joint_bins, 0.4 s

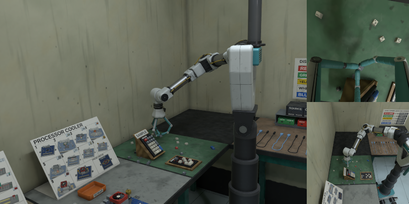R joints 76 49 -109 93 77 -62 -99, 567 -310 49, 0 0 -100, -84 54 0, 10, tips 0 -5 166, 14 7 168, -14 6 168. Torso joints 505. Base. Camera -156 1266 724, 42 -88 -24, -91 -42 -6

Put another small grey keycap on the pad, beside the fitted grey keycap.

122 130 123 168 102 124 150 0 128 128 128 128 128 128 128 128 128 128 128 128 128
